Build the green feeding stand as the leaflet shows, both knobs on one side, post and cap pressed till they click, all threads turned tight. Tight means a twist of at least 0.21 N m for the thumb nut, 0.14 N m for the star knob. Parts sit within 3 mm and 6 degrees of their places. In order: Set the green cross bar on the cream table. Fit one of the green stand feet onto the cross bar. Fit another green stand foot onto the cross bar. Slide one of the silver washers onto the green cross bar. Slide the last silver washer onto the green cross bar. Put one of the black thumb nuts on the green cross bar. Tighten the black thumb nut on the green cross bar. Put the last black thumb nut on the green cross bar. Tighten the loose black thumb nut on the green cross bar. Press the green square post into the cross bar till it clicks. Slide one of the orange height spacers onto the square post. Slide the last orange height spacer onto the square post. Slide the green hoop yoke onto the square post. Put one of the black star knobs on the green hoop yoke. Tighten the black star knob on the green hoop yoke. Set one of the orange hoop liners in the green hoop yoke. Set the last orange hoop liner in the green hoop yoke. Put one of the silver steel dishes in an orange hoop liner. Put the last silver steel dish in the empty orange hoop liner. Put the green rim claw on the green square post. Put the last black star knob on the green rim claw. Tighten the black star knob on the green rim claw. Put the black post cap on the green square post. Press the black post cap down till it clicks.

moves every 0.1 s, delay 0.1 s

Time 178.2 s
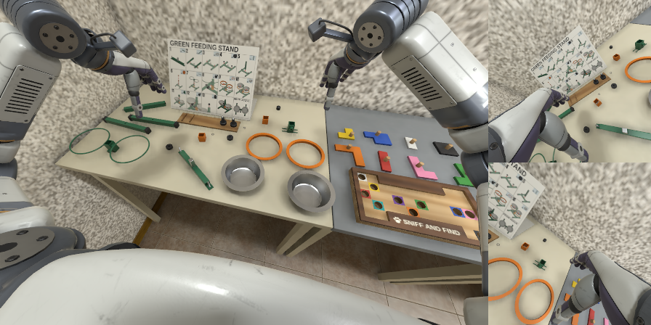C553 R554566362500600500522500598096t515488623i521606624m504606625r487607622l472604602e606553288 L431565353500600500479500402096t515512623i521394624m504394625r488393622l472396602e369563289 E512553

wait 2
Li501500500r500511501l500502501
Li502500500m501500500r500542494l502524507
Li502500500m502500500r502563467l506554496
Lr503549448l507560468
Lr502521458l504536455
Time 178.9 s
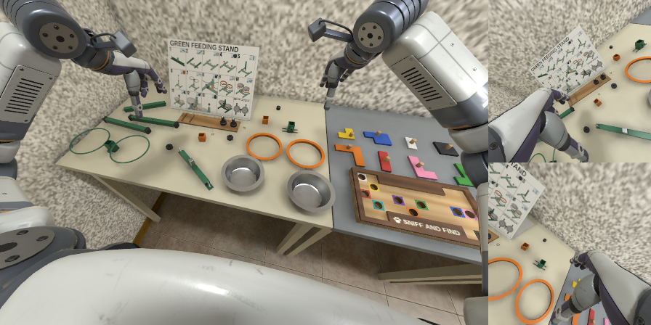C553 R554566362500600500522500598096t515488623i521606624m504606625r487607622l472604602e606553288 L431565353500600500479500402096t515512623i523394624m506394625r489458589l477452596e369563289 E512553

Ll501510466
Ll500499485
Lt500499500i500501500m500501500r500499495l501499494
L499500501500498500500t500488501i500515501m500512500r500499496
L497499503500495500500
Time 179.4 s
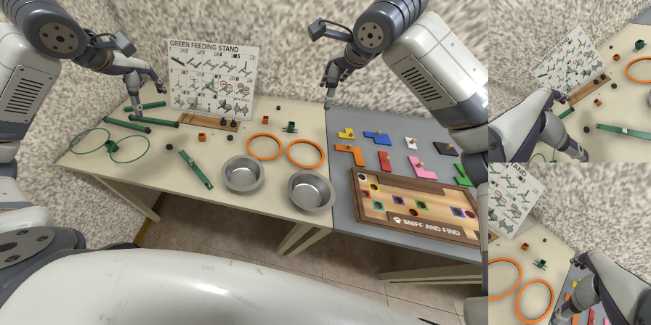C553 R554566362500600500522500598096t515488623i521606624m504606625r487607622l472604602e606553288 L431565353500600500480500402095t515508624i523400625m506398625r490460567l479461560e369563289 E512553

L493510508500492500500t500486501i501512500m500512500
L488528513500490500500t500488500i501511500m500512500
L485540515500490500500t500487500i500512500m500512500
L485544514500492500500t500488500i500506500m500512500
L487544512500494500500t500496500i500505500m500505500
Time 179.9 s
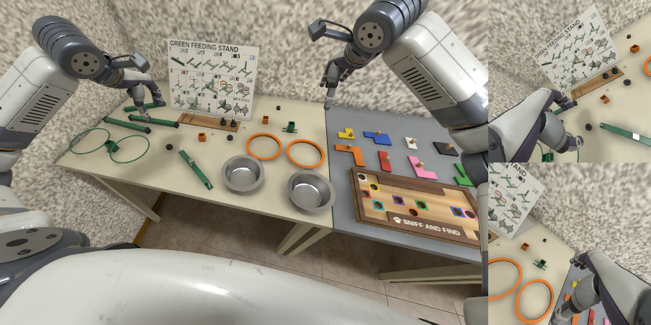C553 R554566362500600500521500598096t515488623i521606624m504606625r487607622l472604602e606553288 L424580359500600500496500400053t515487624i524420625m506418625r490460566l479461560e366565283 E512553

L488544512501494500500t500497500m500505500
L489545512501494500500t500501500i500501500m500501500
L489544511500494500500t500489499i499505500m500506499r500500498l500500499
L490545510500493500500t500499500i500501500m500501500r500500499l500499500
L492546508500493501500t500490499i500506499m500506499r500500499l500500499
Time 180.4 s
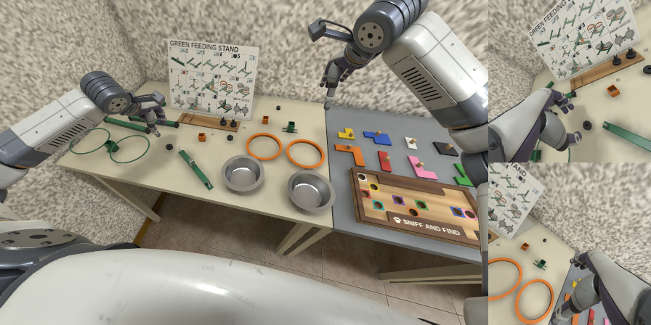C553 R554566362500600500522500598096t515488623i521606624m504606625r487607622l472604602e606553288 L418605365500600500508500400041t515480624i523425625m506424625r490460565l479461559e365568279 E512553

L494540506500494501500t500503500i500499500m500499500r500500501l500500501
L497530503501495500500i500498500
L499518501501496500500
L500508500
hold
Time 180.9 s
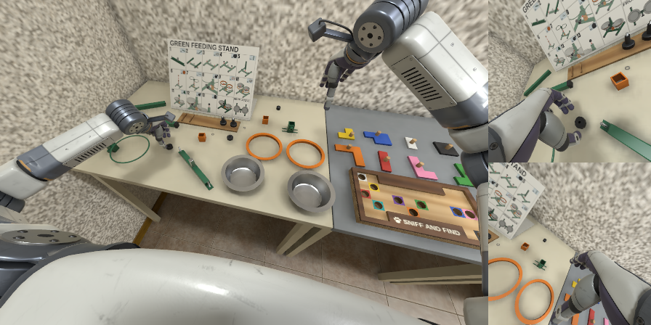C553 R554566362500600500522500598096t515488623i521606624m504606625r487607622l472604602e606553288 L417619367500600500516500401044t515483624i524423625m506424625r490460566l479461560e367575278 E512553

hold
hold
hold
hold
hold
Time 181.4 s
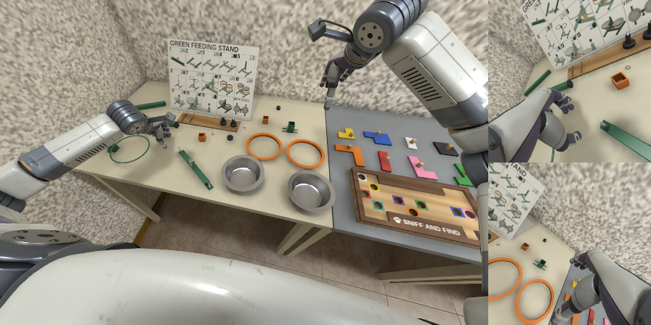C553 R554566362500600500522500598096t515488623i521606624m504606625r487607622l472604602e606553288 L417619367500600500516500401044t515483624i524423625m506424625r490460566l479461560e367575278 E512553

hold
L500498501500503501500
L500496502501508502500
L500494504502512503500
L500492507502515504500
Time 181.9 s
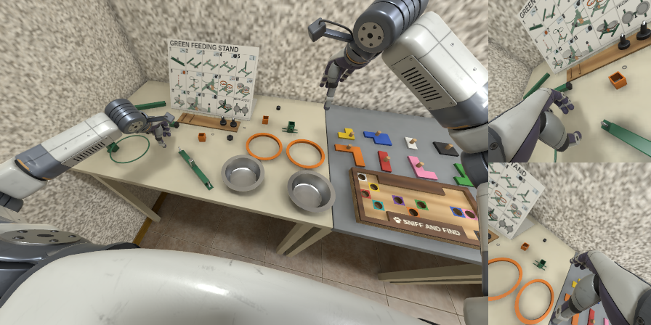C553 R554566362500600500522500598096t515488623i521606624m504606625r487607622l472604602e606553288 L417617368497600502505502400044t515483624i524423625m506424625r490460566l479461560e366573278 E512553

L501492512502517505500
L502494516502517505500
L502495518503517505500
L501495520503517505500
L501496521502517505500
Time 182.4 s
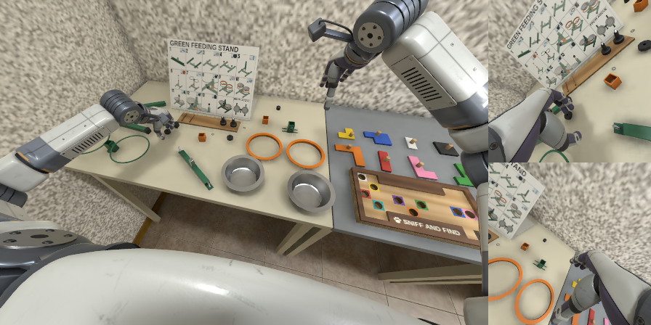C553 R554566362500600500522500598096t515488623i521606624m504606625r487607622l472604602e606553288 L417614377489599508473505404045t515483624i524423625m506424625r490460566l479461560e368574282 E512553

L501497523502517504500
L500498524503517504500
L500499523503517505500
L501501522503517505500
L501503521503517505500
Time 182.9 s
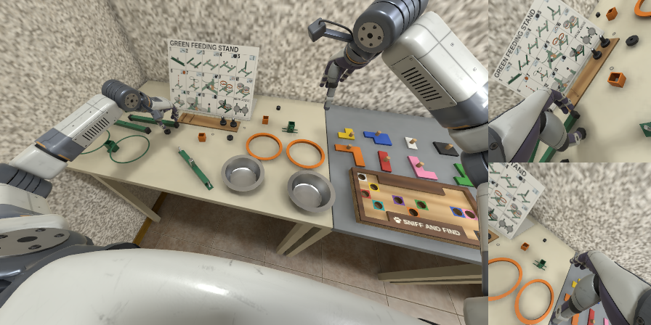C553 R554566362500600500522500598096t515488623i521606624m504606625r487607622l472604602e606553288 L417613390484597517443505418045t515483624i524423625m506424625r490460566l479461560e374577290 E512553

L500505519502517505500
L499507517502517505500
L499508514503517505500
L499509510503516505500
L499509506502513504500
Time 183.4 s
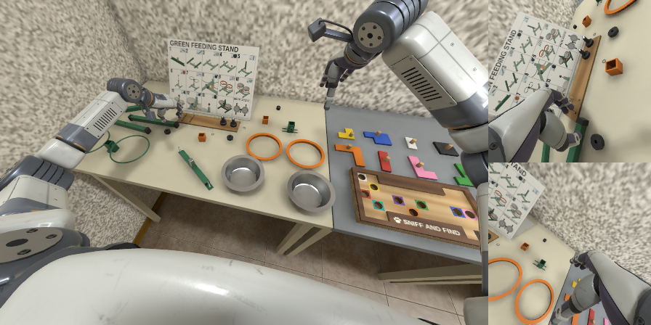C553 R554566362500600500522500598096t515488623i521606624m504606625r487607622l472604602e606553288 L417617399482595526420502440045t515483624i524423625m506424625r490460566l479461560e380580297 E512553

L499507503502509503500
L500504501501505502500
hold
L500500500
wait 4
L497496500498498498500
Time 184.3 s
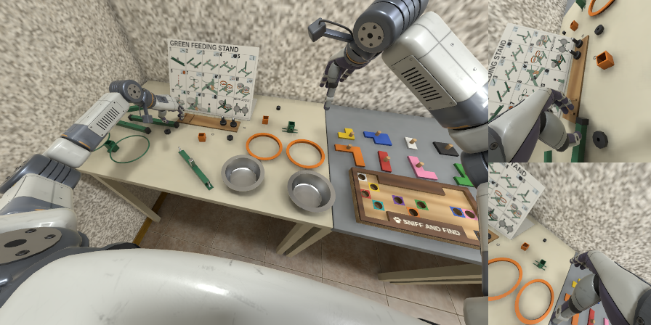C553 R554566362500600500522500598096t515488623i521606624m504606625r487607622l472604602e606553288 L417619400482594529415500447045t515483624i524423625m506424625r490460566l479461560e381581298 E512553

L492491499496494496500
L478488496494491494500
L464487493492488493500
L455491491492487493500
L452496490492488493500
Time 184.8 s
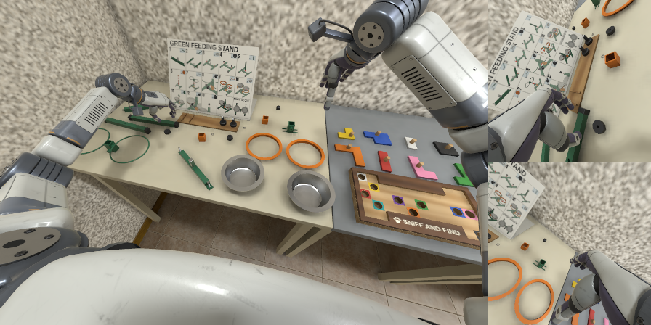C553 R554566362500600500522500598096t515488623i521606624m504606625r487607622l472604602e606553288 L405614397487598517424502435045t515483624i524423625m506424625r490460566l479461560e377576295 E512553

L453504490492488492500
L459510492492488492500
L473513494493490494500
L487513498495492496500
L496509500497496498500
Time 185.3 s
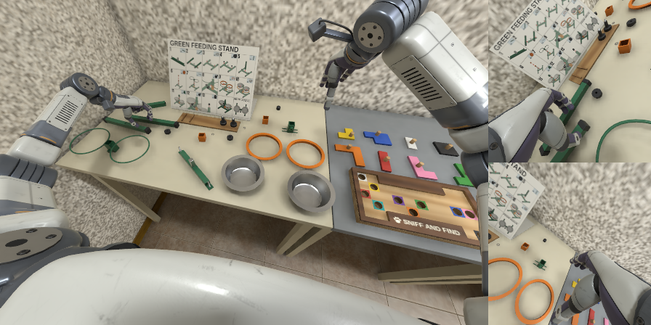C553 R554566362500600500522500598096t515488623i521606624m504606625r487607622l472604602e606553288 L385618392499600502440501420045t515483624i524423625m506424625r490460566l479461560e375575293 E512553

hold
hold
hold
hold
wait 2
L506493495500502500500t500496500i500502500m500501500e494494495
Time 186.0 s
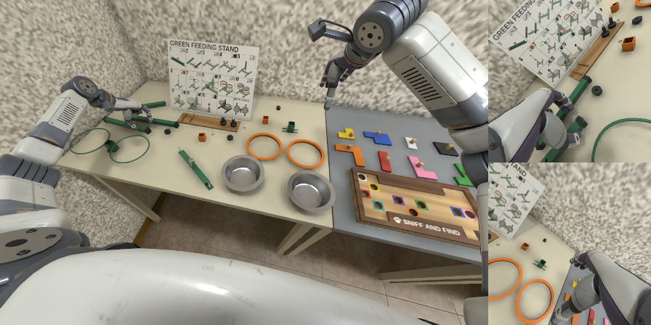C553 R554566362500600500522500598096t515488623i521606624m504606625r487607622l472604602e606553288 L385619392500600500441500419045t515483624i524423625m506424625r490460566l479461560e376576294 E512553

L514486488500504500500t501484498i499507499m500507499r500499498l500500498
L525483479500504500500t500493500i500503500m500503500r500500499l500500499
L536485472500504500500t501483496i499509499m500509498r500500498l500500498
L541488468500504500500t499507501i501499501m500499501r500500501l501500501
L542491467500504499500
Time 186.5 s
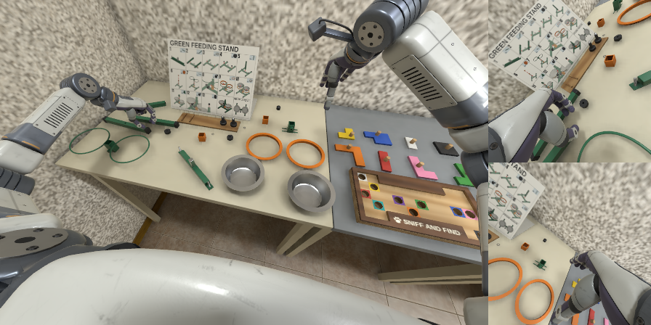C553 R554565362500600500521500598096t515488623i521606624m504606625r487607622l472604602e606553288 L400612380499600500436500423022t516468622i523431625m506431624r490460565l479461558e368570284 E512553

L541494467500504499500
L541496466499504500500
L541498467499503500500
L542500467500503499500
L542502467500504499500
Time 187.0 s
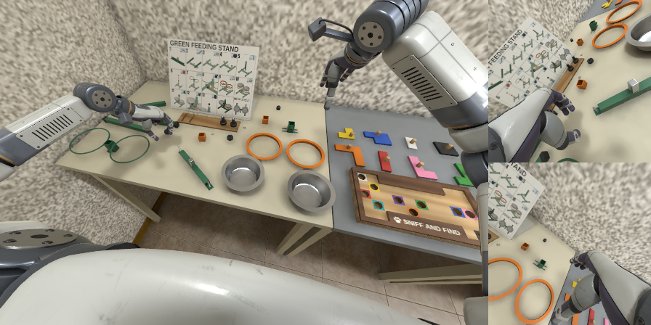C553 R554566362500600500522500598096t515488623i521606624m504606625r487607622l472604602e606553288 L423610362499600501431500428037t515479624i524427626m506427625r490460566l479461559e362561276 E512553

L541505468499504499500
L539510469499504500500
L536515471500505500500
L525518480500504499500
L512517490500503499500
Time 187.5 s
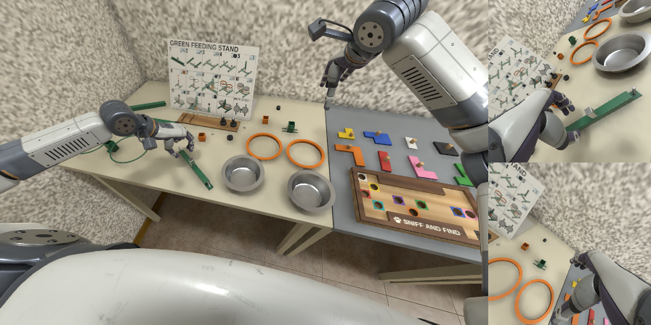C553 R554566362500600500522500598096t515488623i521606624m504606625r487607622l472604602e606553288 L442616346500600500425500433037t515479624i524427626m506427625r490460566l479461559e363565276 E512553

L504510496
hold
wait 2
L500500501
hold
hold
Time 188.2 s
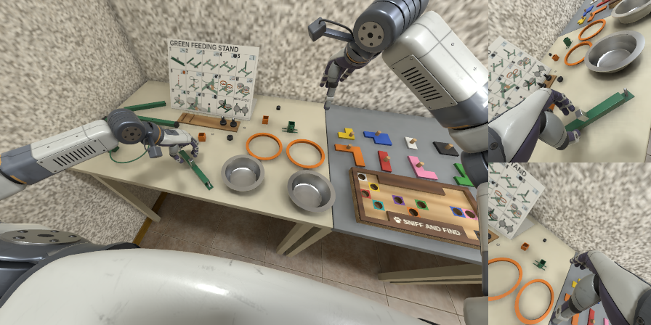C553 R554566362500600500521500598096t515488623i521606624m504606625r487607622l472604602e606553288 L443618345500600500424500435037t515479624i524427626m506427625r490460566l479461559e363566276 E512553

hold
L500509501
L501517501499501500500
L501518501
L500515501
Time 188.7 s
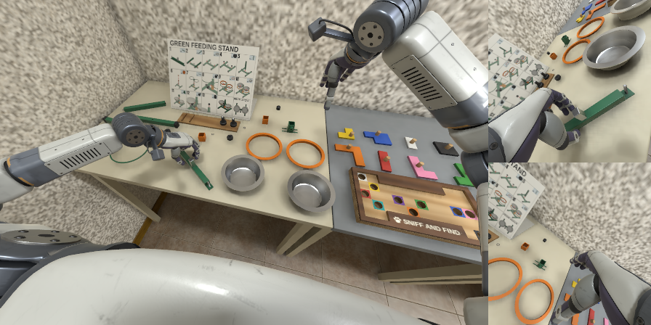C553 R554566362500600500522500598096t515488623i521606624m504606625r487607622l472604602e606553288 L443624346500600499424500435037t515479624i524427626m506427625r490460566l479461559e364569276 E512553

L500513500
L500511500
L500506500
L500502500
hold
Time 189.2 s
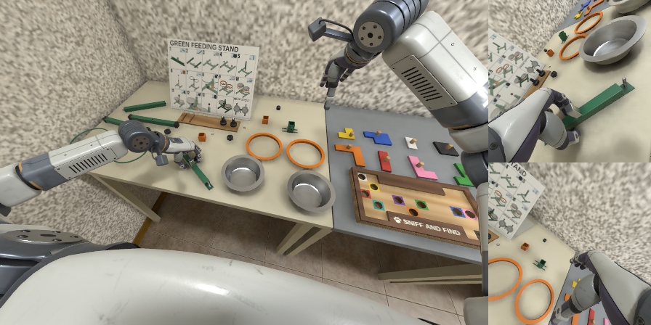C553 R554566362500600500522500598096t515488623i521606624m504606625r487607622l472604602e606553288 L443628346500600499424500435037t515479624i524427626m506427625r490460566l479461559e365571276 E512553

Lt500494500i500506500m500505500
hold
Li500507500m500505500
Lt500496500i500507500m500505500
Lt500496500i500507500m500505500
Lt500496500i500507500m500505500
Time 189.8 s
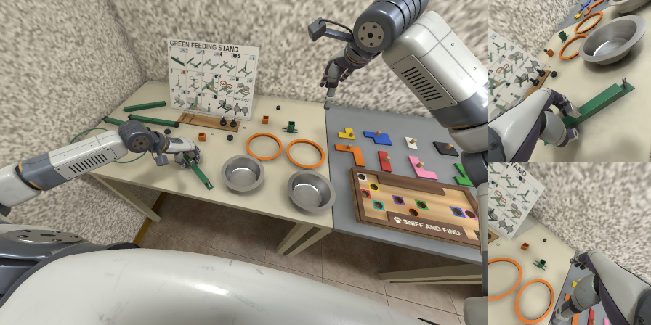C553 R554566362500600500522500598096t515488623i521606624m504606625r487607622l472604602e606553288 L443628346500600499424500435022t515472624i524437626m506435625r490460566l479461559e365571276 E512553

Lt500496500i499501499m501505500
Lt500501500m501505500
Lt500498499i499502499m500501499
Lt501489497i499509498m499504497r500500499l500500499
Lt502478494i499512497m499508496r500500497l500500497
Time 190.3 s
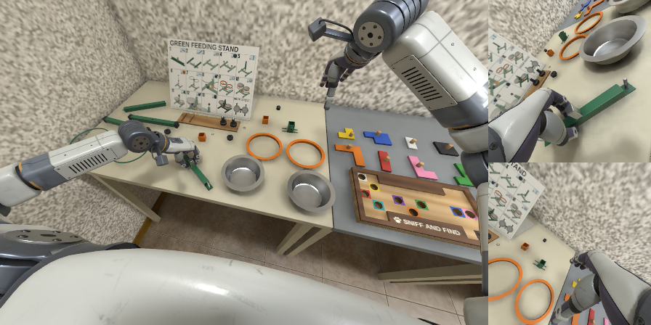C553 R554566362500600500522500598096t515488623i521606624m504606625r487607622l472604602e606553288 L443628346500600499424500435018t515472624i523439625m506439625r490460566l479461559e365571276 E512553

Lt503472490i498515495m499511495
Lr500500497l501500497
Lt503474490m500511495r500500497
L500497501l501499498
L500489500r500500497l500500498
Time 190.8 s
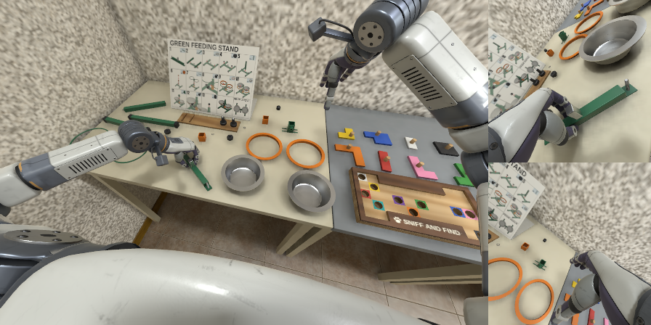C553 R554566362500600500522500598096t515488623i521606624m504606625r487607622l472604602e606553288 L443628346500600499424500435014t515469624i524441626m506440625r490460561l479461555e365571276 E512553

L500481500
L500477500r500499497l500500498
L500478500
L500486500
L500494500i497515494r500499498l500499499
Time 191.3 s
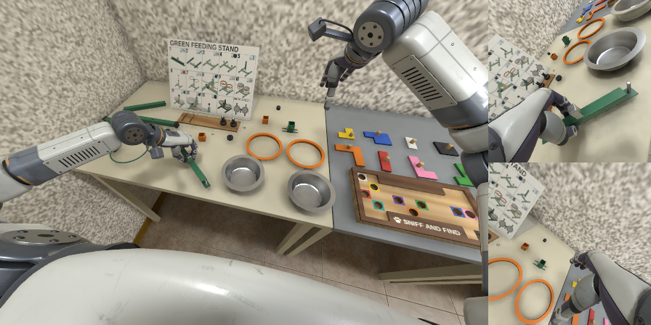C553 R554566362500600500522500598096t515488623i521606624m504606625r487607622l472604602e606553288 L443619346500600500424500435014t515469624i525440626m507440625r490459558l479460553e364567276 E512553

L500499500500500500500
hold
Lt504474490r499499499l500499499
hold
hold
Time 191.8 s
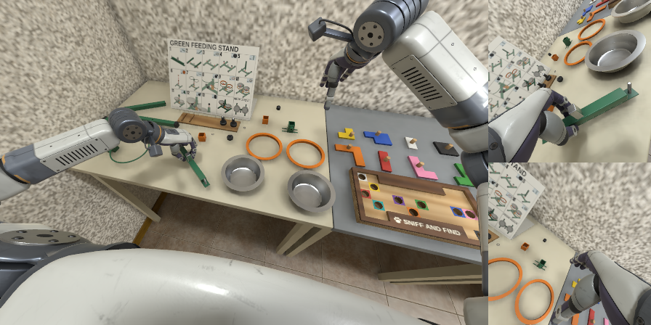C553 R554566362500600500522500598096t515488623i521606624m504606625r487607622l472604602e606553288 L443618346500600500424500435014t515469624i525441626m507440625r490458556l478459551e364567276 E512553

L500498500500496499500
L499497500500492499500
L495497501501487498500
L491500503501484498500
L488503504501483498500
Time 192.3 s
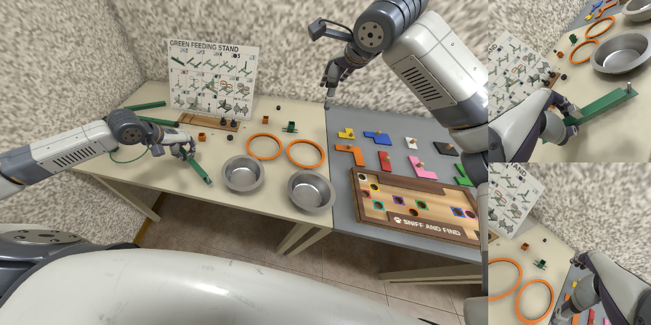C553 R554566362500600500521500598096t515488623i521606624m504606625r487607622l472604602e606553288 L442618347502600501434502425014t515469624i525441626m507440625r490458556l478458551e362563274 E512553

L486505505501482497500
L485508505501482497500
L485510504501482497500
L487511504501482498500
L490510503501483498500
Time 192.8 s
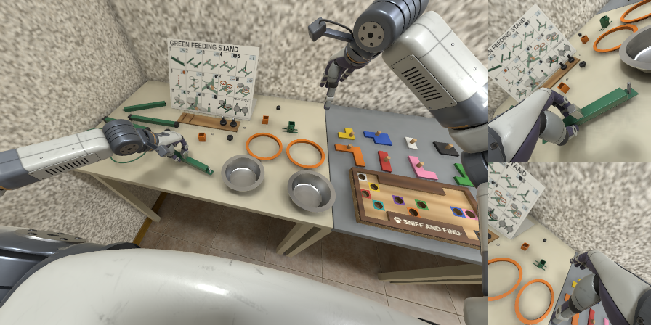C553 R554566362500600500522500598096t515488623i521606624m504606625r487607622l472604602e606553288 L434622349506600504463506407014t515469624i525441626m507440625r490458556l478458551e360559271 E512553

L494509501501485498500t505474490i496516494m499511496r500499500
L497506500501489499500
L499503500
hold
hold
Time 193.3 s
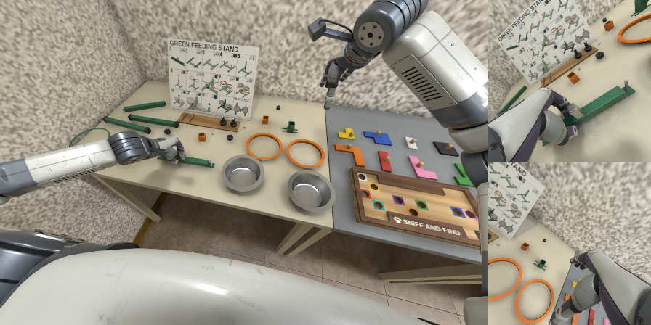C553 R554566362500600500522500598096t515488623i521606624m504606625r487607622l472604602e606553288 L432626350507600507482508402014t516470624i524440626m507440625r490457556l478458551e361562271 E512553

L500499500500500499500
hold
hold
hold
L501503500
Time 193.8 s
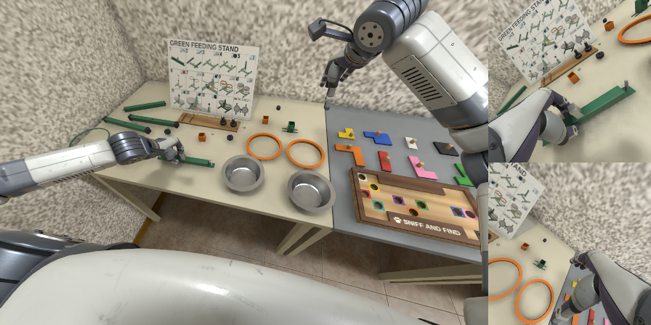C553 R554566362500600500522500598096t515488623i521606624m504606625r487607622l472604602e606553288 L432626350508599507482508402014t516470624i524440626m507440625r490457556l478458551e361561271 E512553

L501506500501500500500t502480493i498513495m499507497
L501505500t501493498i499504499m500503499
Lt500501500i500499500m500499500
Lt500503500i500497500m500497500
Lt500505500i500495500m500495500
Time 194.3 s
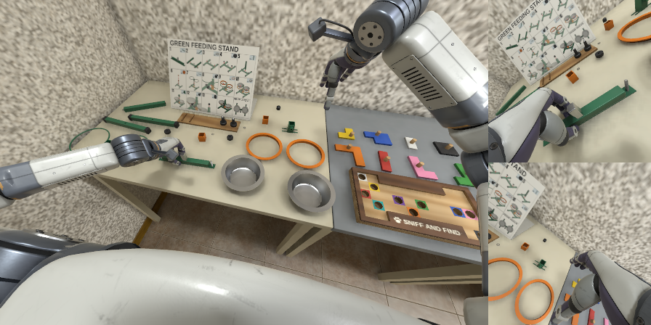C553 R554566362500600500522500598096t515488623i521606624m504606625r487607622l472604602e606553288 L432628350508599508482509402019t516472625i524438626m507438626r490457556l478458551e361563271 E512553

Lt500508500i500490499m500491500r500502504l500501504
Lt500504500i500493499m500493500r500501503l500501503
Lt500501500m499497500r500502506l501502506
L500498500t500498500r500501504l501501503
L499490500r500500504l500500503
